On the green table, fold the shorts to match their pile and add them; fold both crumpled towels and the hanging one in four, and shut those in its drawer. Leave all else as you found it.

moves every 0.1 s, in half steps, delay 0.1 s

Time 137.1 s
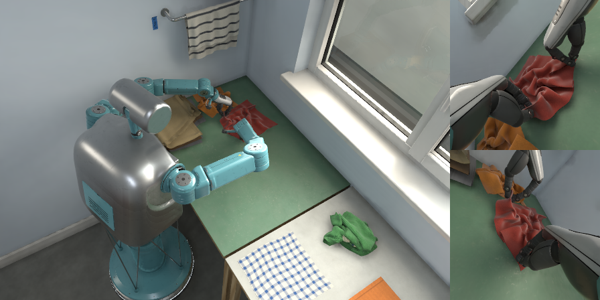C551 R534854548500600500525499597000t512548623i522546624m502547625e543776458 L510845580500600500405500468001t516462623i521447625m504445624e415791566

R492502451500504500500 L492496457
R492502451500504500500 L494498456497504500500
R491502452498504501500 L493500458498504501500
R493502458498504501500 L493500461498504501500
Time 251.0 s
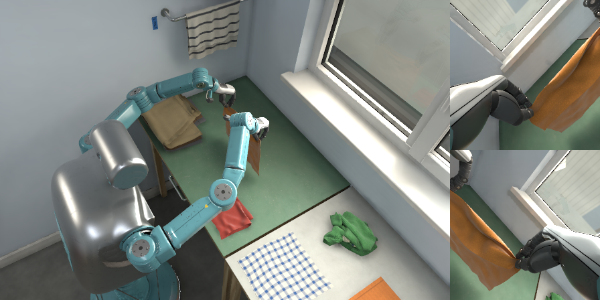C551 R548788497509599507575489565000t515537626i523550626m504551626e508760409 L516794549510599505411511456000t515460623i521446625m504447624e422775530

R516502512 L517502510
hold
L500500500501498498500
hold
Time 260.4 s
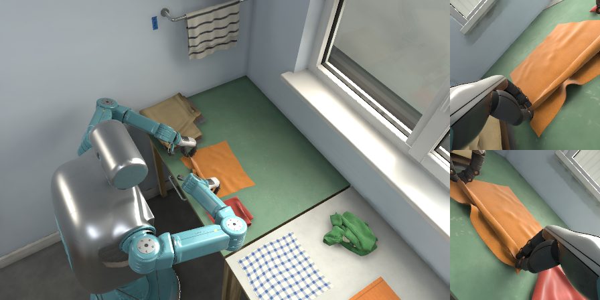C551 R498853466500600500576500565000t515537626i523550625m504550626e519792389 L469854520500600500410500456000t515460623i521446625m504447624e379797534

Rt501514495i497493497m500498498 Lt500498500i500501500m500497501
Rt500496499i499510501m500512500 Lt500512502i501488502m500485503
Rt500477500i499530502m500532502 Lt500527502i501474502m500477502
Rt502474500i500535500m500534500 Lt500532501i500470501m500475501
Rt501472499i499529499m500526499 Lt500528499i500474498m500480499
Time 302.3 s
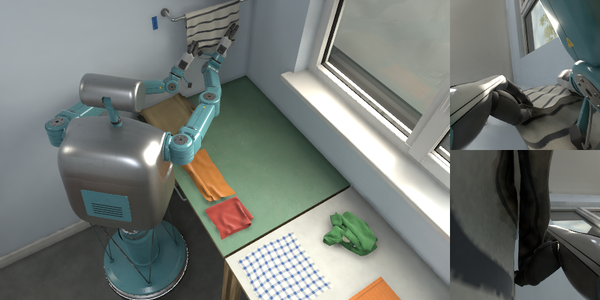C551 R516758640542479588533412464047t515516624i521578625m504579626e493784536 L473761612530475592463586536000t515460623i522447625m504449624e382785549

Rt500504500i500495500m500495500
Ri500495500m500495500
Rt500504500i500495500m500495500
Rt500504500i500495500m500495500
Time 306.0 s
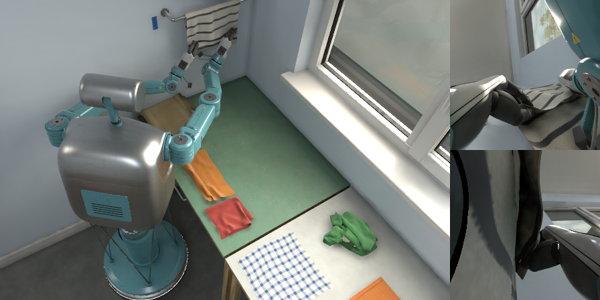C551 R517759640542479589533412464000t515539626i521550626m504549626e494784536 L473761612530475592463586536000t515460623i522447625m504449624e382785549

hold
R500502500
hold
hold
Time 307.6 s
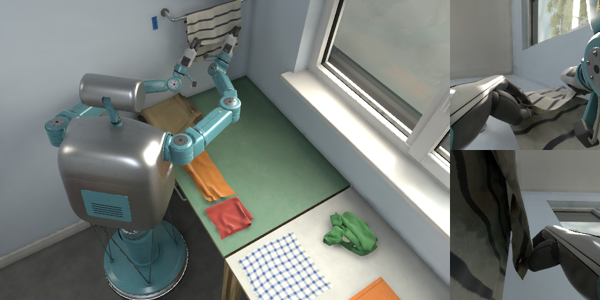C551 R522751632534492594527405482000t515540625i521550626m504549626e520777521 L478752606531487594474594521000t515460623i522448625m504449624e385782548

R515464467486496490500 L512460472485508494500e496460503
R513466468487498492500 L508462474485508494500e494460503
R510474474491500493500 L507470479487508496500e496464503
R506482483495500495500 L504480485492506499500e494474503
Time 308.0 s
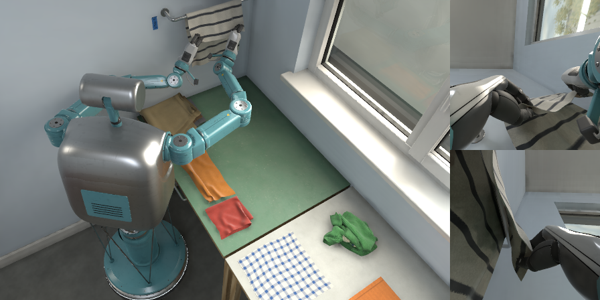C551 R525744625532499595522403492000t515540625i521550626m504549626e528772513 L480744600536496593479597513000t515460623i522448625m504449624e385774549

R503490491 L501490494
hold
hold
hold
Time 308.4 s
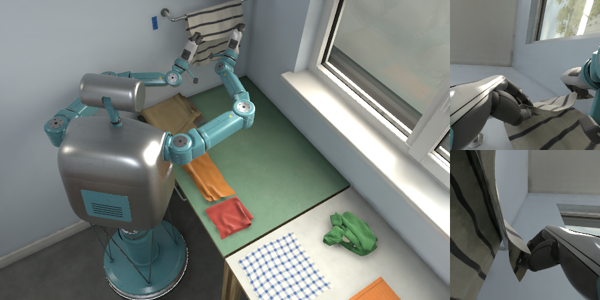C551 R525742624532500595520402493000t515540625i521550626m504549626e529772511 L481742599538498592479597511000t515460623i522448625m504449624e384772549

hold
hold
hold
hold
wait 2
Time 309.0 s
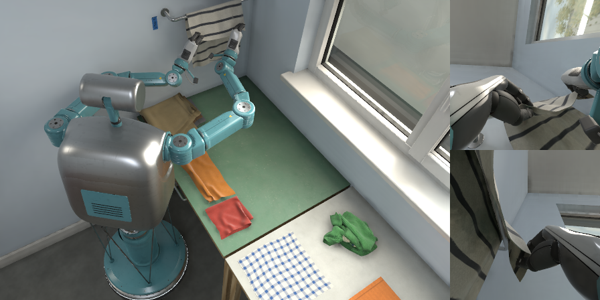C551 R526742624532499595520402493000t515540625i521550626m504549626e529772511 L481742599538498592480597511000t515460623i522448625m504449624e384772549

hold
B499499498
B495497490
B488493476
B481489462
L505498493500500500500 B475486450
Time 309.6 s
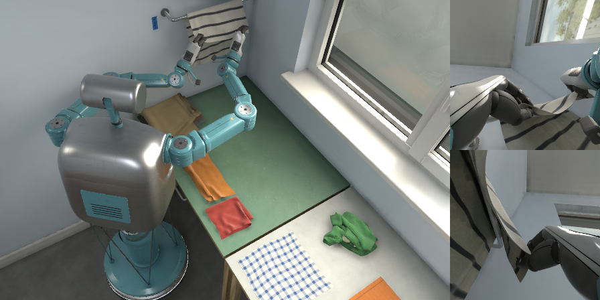C551 R535742614537500593519402492000t515540625i521550626m504549626e535772498 L489743592543498590480597511000t515460623i522448625m504449624e393772545

B470483441
B467482434
B464481430
B463480428
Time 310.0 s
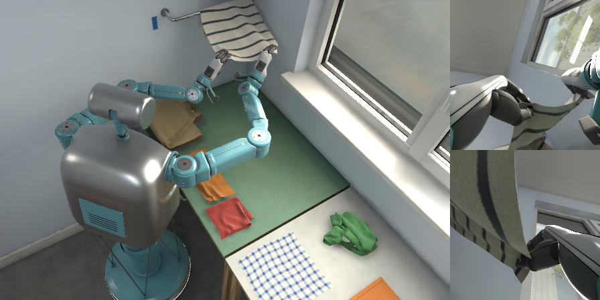C551 R569742572554499584517402488000t515540625i521551626m504549626e547772456 L520742558559498581483597515000t515460623i522448625m504449624e417772530

B464481429
B467482433
R497500502498500501500 B470484440
B475486449
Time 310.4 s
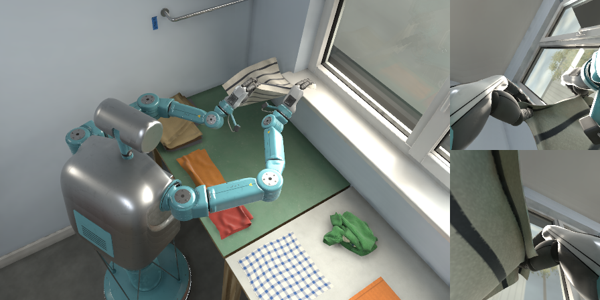C551 R597742517570500571515402485000t515540625i521551626m504549626e550772410 L545742514575498566486597518000t515460623i522448625m504449624e439772510

B481489461
B487493474
B494497487
hold
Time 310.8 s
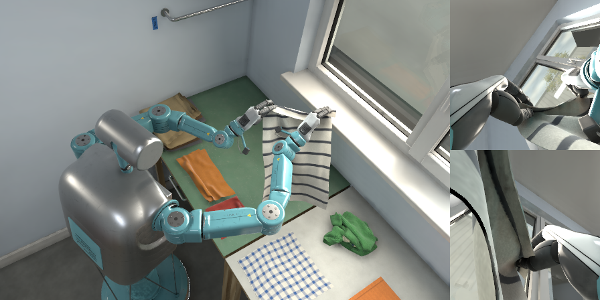C551 R606742488578500563513402484000t515540625i521551626m504549626e549772391 L554742491581498558488597520000t515460623i522448625m504449624e446772500

R501500504 L501500504500502500500
hold
hold
hold
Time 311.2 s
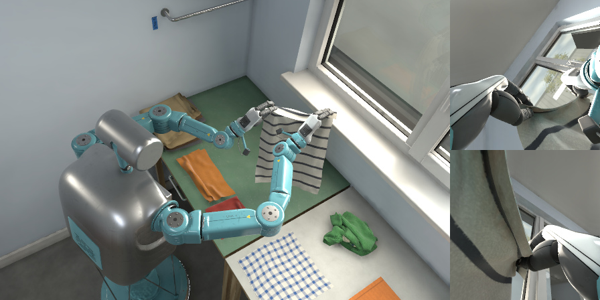C551 R606742489578500563513402484000t515540625i521551626m504549626e549772392 L554742491582498557488597520000t515460623i522448625m504449624e446772501

hold
hold
hold
hold
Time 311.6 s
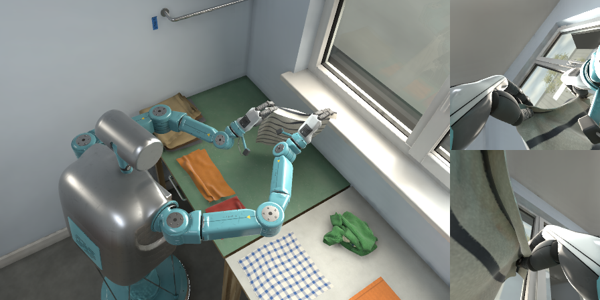C551 R606742488578500563513402484000t515540625i521551626m504549626e549772392 L555742491582498557489597520000t515460623i522448625m504449624e446772501

hold
hold
hold
hold
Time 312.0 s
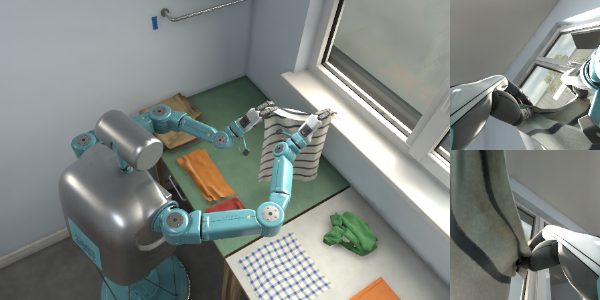C551 R606742488578500563513402484000t515540625i521551626m504549626e549772392 L555742491582498557489597520000t515460623i522448625m504449624e446772501

hold
hold
hold
hold
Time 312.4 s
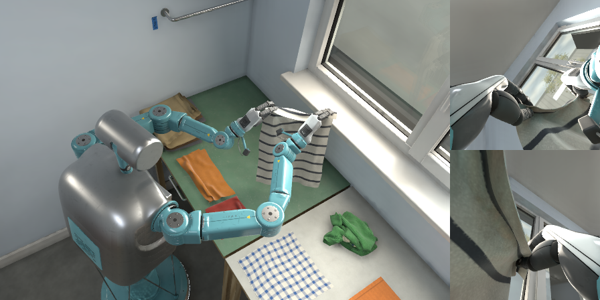C551 R606742488578500563513402484000t515540625i521551626m504549626e549772392 L555742491582498557489597520000t515460623i522448625m504449624e446772501

hold
hold
hold
hold
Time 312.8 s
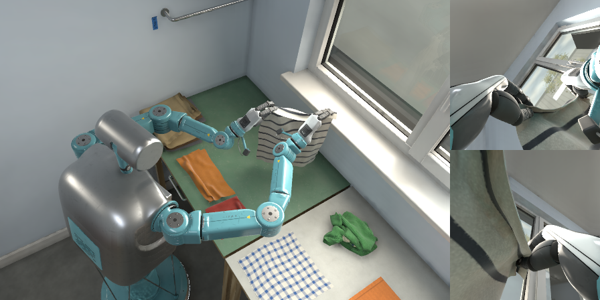C551 R606742488578500563513402484000t515540625i521551626m504549626e549772392 L555742491582498557489597520000t515460623i522448625m504449624e446772501

hold
hold
hold
hold
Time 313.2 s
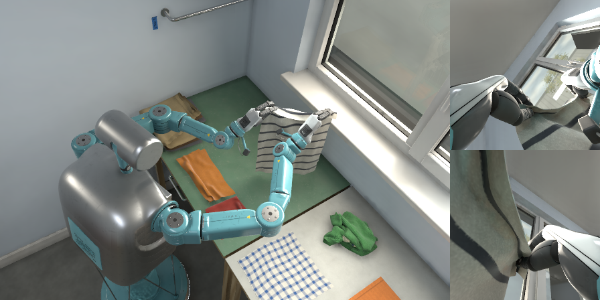C551 R606742488578500563513402484000t515540625i521551626m504549626e549772392 L555742491582498557489597520000t515460623i522448625m504449624e446772501

hold
hold
hold
hold
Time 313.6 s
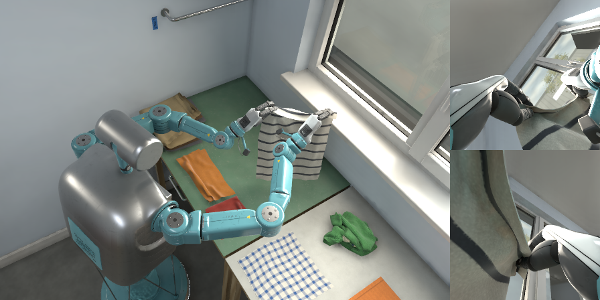C551 R606742488578500563513402484000t515540625i521551626m504549626e549772392 L555742491582498557489597520000t515460623i522448625m504449624e446772501

hold
hold
hold
hold
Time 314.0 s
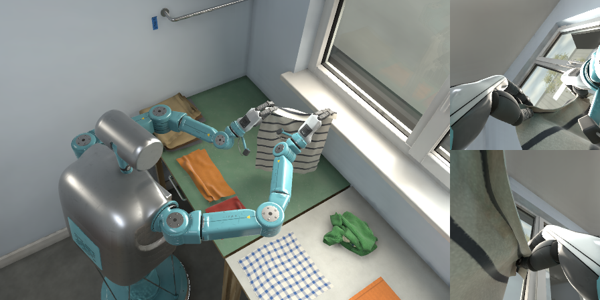C551 R606742488578500563513402484000t515540625i521551626m504549626e549772392 L555742491582498557489597520000t515460623i522448625m504449624e446772501

hold
hold
hold
hold
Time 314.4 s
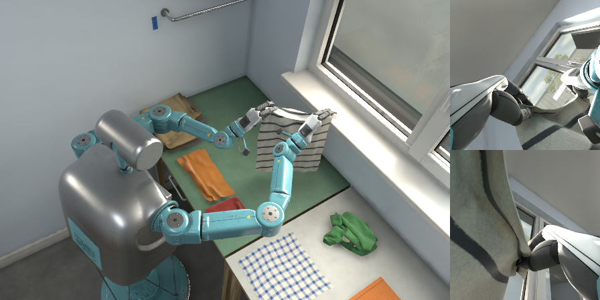C551 R606742488578500563513402484000t515540625i521551626m504549626e549772392 L555742491582498557489597520000t515460623i522448625m504449624e446772501

hold
hold
hold
hold
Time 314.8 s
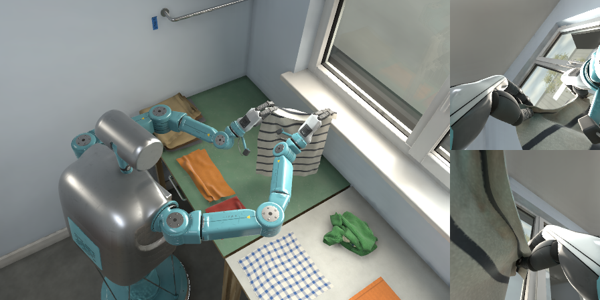C551 R606742488578500563513402484000t515540625i521551626m504549626e549772392 L555742491582498557489597520000t515460623i522448625m504449624e446772501

hold
hold
hold
hold
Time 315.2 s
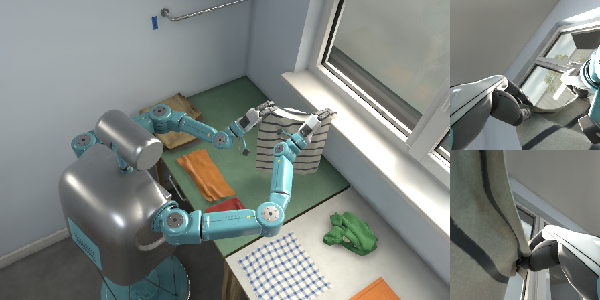C551 R606742488578500563513402484000t515540625i521551626m504549626e549772392 L555742491582498557489597520000t515460623i522448625m504449624e446772501

hold
hold
hold
hold
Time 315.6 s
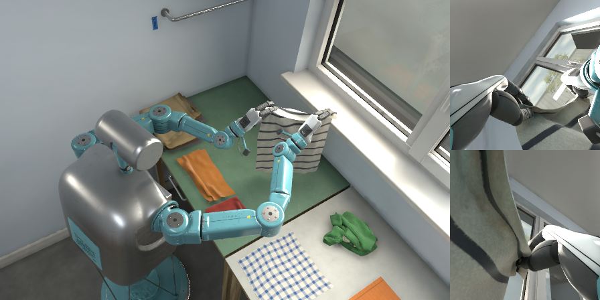C551 R606742488578500563513402484000t515540625i521551626m504549626e549772392 L555742491582498557489597520000t515460623i522448625m504449624e446772501

hold
hold
hold
hold
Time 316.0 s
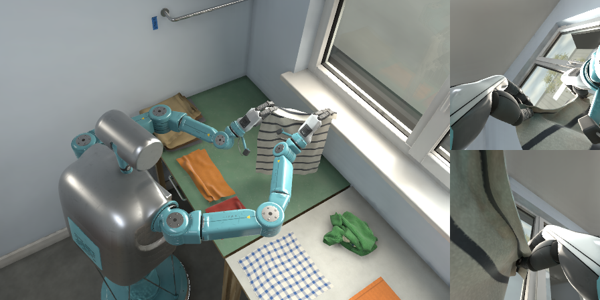C551 R606742488578500563513402484000t515540625i521551626m504549626e549772392 L555742491582498557489597520000t515460623i522448625m504449624e446772501

hold
hold
hold
R489500499497502500500 L491500508496502501500
R477500498493502501500 L481500514491504502500
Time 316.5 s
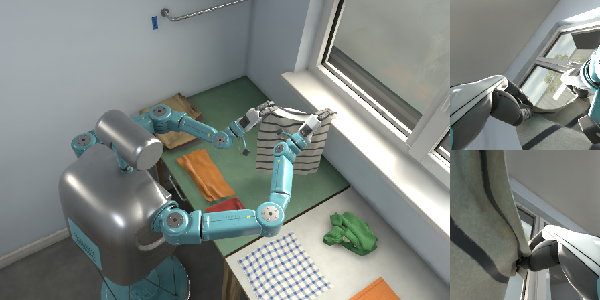C551 R606742488578500563513402484000t515540625i521551626m504549626e549772391 L554742491582498557488597520000t515460623i522448625m504449624e446772502

R466498500489504502500 L468498525489506502500e472490541
R459498499486506502500 L462498530485508505500e461478550
R452498499484506503500 L458498534484510506500e457482554
R446498499483506504500 L454500535482510507500e454492553
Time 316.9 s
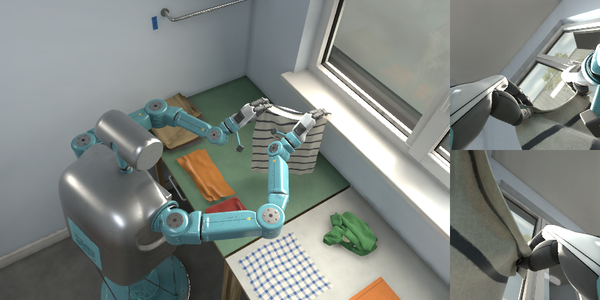C551 R598742488580507560514401492000t515540625i521551626m504549626e549770388 L548742496585506553487598511000t515460623i522448625m504449624e438770511

R446500499484506506500 L454500535482508507500e453498549
R446500499484506506500 L454498535484508506500e451498545
R446500499485506505500 L457498532485508507500
R445500500485506505500 L458500534485508507500
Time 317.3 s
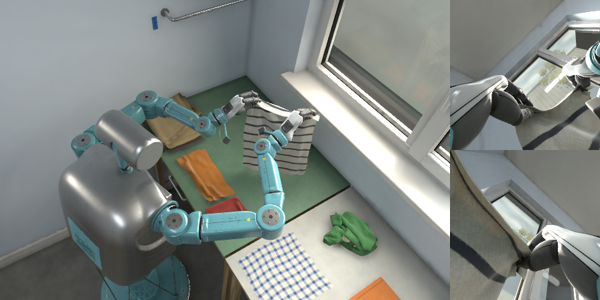C551 R587743487582516555518402503000t515540625i521550626m504549626e549767387 L538743503588516546482598500000t515460623i522448625m504449624e428769521

R446500502487506506500 L459500533487506506500
R446500502488506505500 L459500533488506508500
R446500499490508506500 L460500530490504506500
R446500499491508508500e496478522 L461500528490504506500
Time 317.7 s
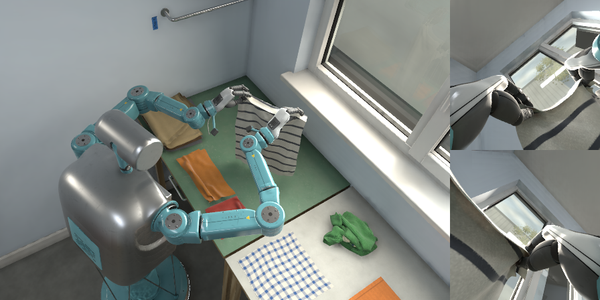C551 R575743487584524549521403511000t515540625i521550626m504549626e548764390 L529743510589524540477597492000t515460623i522448625m504449624e418770528

R445500500492508507500 L464502529491504508500
R446502502492508507500 L464500529492504507500
R446502502492506507500 L465502527492502507500t502488496
R448500501494506508500 L465502527494502508500
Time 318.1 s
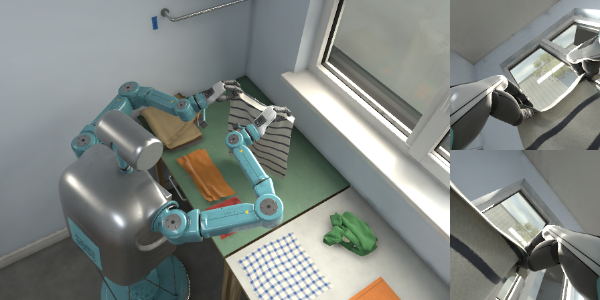C551 R564744487585531543527405516000t515540625i521550626m504549626e547761396 L521743515588531535472595486000t515460623i522448625m504449624e409769532

R446500499494506508500 L466500525495502510500
R445502500494506508500 L466502525494502511500
R446502502495506510500e484478543 L467502526494500511500e457482511
R449502502495508510500 L468502525495500510500e455480510
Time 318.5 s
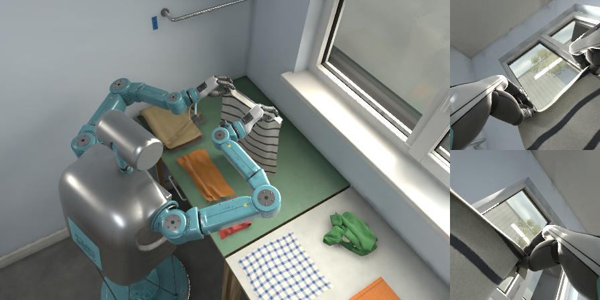C551 R552744486584538538533407519000t515540625i521550626m504549626e544757404 L514744521586539533465592482000t515459623i522448625m504449624e400767535

R453502501495506510500 L472502519497500508500
R451502505496502511500e474442525 L476502518497500508500e480492501
R454504502498502510500e453384507 L478502517498500510500e471486504
R453502498498506510500e433366502 L473502518499498511500e464480502
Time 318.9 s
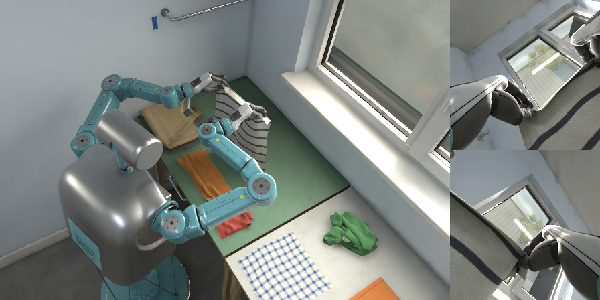C551 R542745487582545535540411520000t515540625i521550626m504549626e538744409 L508745525583545532460589479000t515459623i522448625m504449624e393764536

R452500497498508513500e430390508 L472502519499498511500e466480500
R453502498498506513500e437422513 L475504519499498511500
R459504501499504511500e448446513 L479504518499498511500
R466502500498502510500e461464510 L484502512501498507500
